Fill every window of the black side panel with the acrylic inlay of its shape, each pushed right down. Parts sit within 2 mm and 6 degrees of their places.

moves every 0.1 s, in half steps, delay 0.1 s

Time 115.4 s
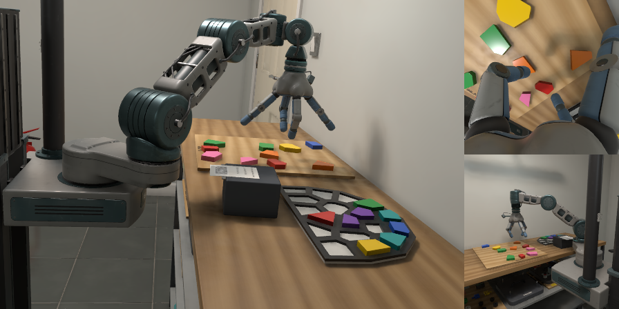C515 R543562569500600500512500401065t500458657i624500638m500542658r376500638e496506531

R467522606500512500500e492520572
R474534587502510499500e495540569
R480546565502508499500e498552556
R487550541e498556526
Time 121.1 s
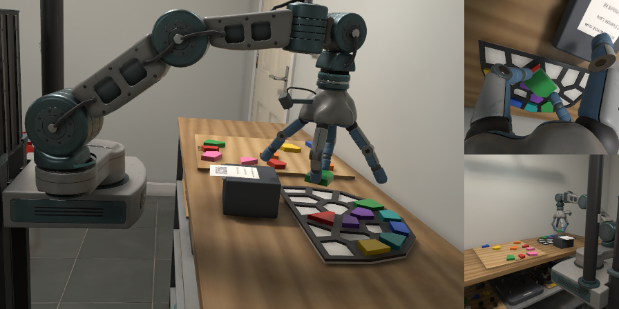C515 R551562462500600500531500595054t500463657i613500646m500536658r386500646e480505459

R515520379500440500500
R514536392499448498500
R510548417499460498500
R506554442499472498500
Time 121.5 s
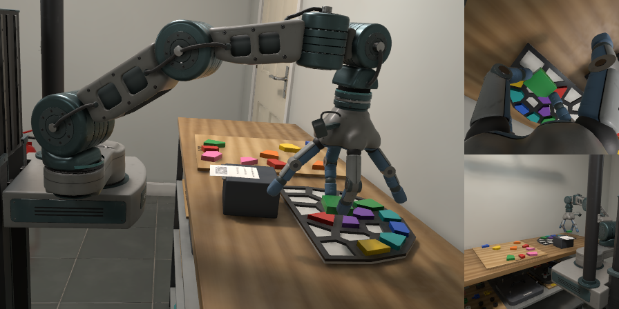C515 R554567438500600501489499599054t500463657i613500646m500536658r386500646e485509446

R504550470497484500500
R500540490498492501500
R500522500500496500500
R500508500
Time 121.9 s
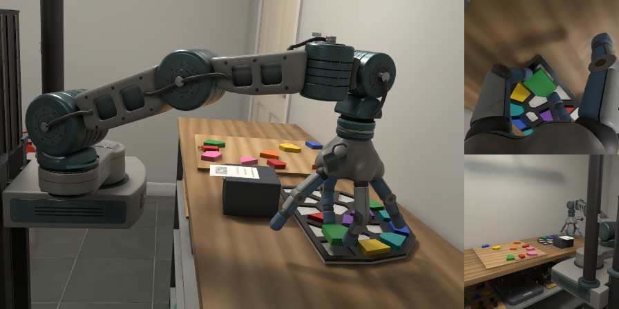C515 R554577432500600500477500597054t500463657i613500646m500536658r386500646e488521440

hold
hold
hold
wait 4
R500504500
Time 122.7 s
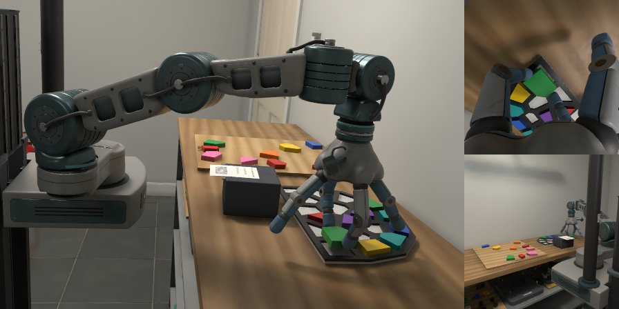C515 R554578432500600500477500597054t500463657i613500646m500536658r386500646e488521440

R502510499
R502514499
R500512500
R498512501
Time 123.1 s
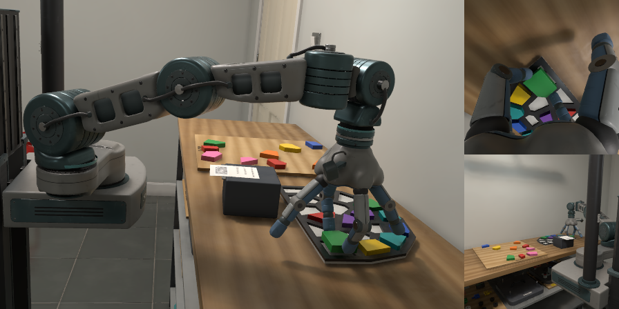C515 R555580432500600500477500597054t500463657i613500646m500536658r386500646e488524440

R500512500
hold
hold
hold
Rt500501500m500498500
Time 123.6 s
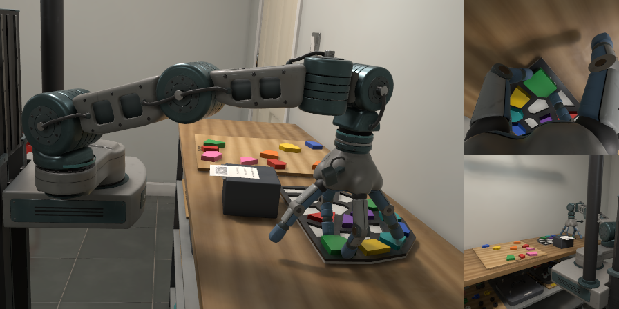C515 R555582432500600500477500597054t500463658i613500646m500536658r386500646e488525440

Rt500501500m500501500
Rt500498500m500502500
Rt500497500m500503500
Rm500502500
Rt500499500
R500494500
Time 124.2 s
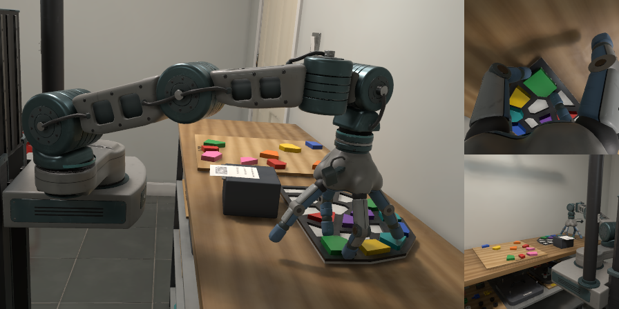C515 R555582432500600500477500597059t500460658i613500646m500538658r386500646e488525440

R500482500t500501500
R496476515i504500497m500501500r496500497
R490482541i507500495r493500495
R489494550i507500495r492500494
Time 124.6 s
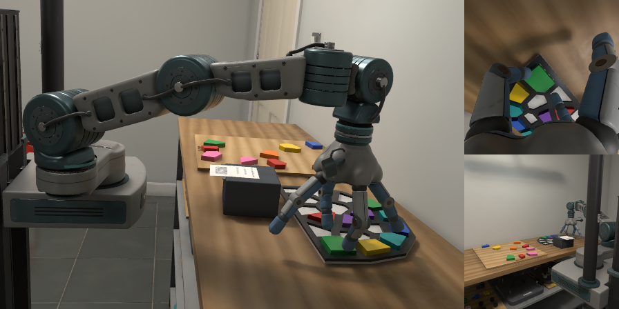C515 R554578436500600500477500597059t500461658i616500644m500539658r383500644e487522442

R492502540i506500495r494500495
R495508521i505500496
R497514507r498500498
R500514503
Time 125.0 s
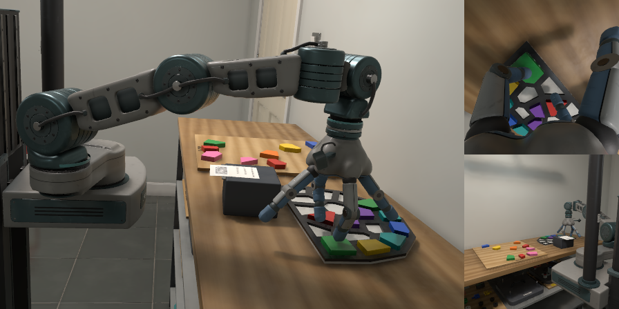C515 R552579441500600500477500597059t500461658i623500639m500539658r377500639e486522444

Rr499500499
Rt500499500
hold
hold
R500478503t500511501m500488500
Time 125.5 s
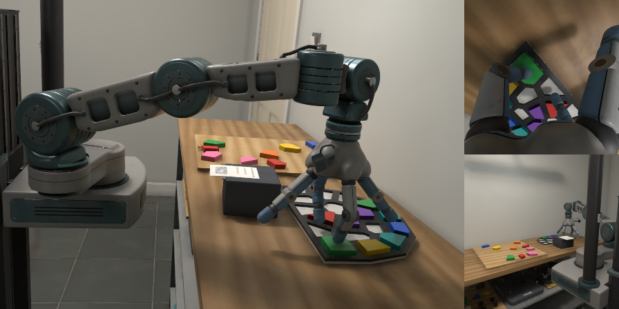C515 R552580442500600499477501597060t500461657i624500638m500539658r377500639e486524445

R497448510
R488424531t500501499m500497499
R475418555t500504498i498500502m500494498r502500501
R463428580500502500500t500504499i499500500m500496499r500500499
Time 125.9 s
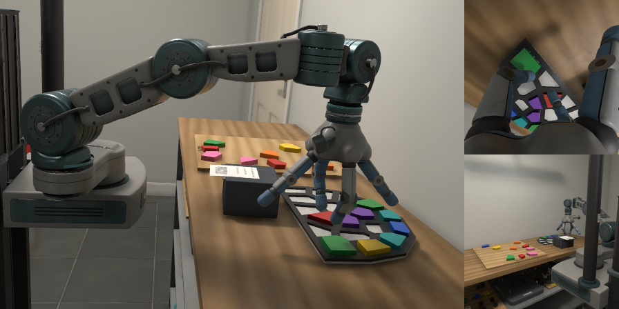C515 R551570445500600500477500597042t500469658i624500638m500530658r376500639e484514446

R456442597t500506500i498500502m500494499r503500502
R451458608501502502500t500503500i497500502r503500503e450454555
R448474613501504502500i496500503r502500502
R447488616t500499501i502500498m500502502r497500498
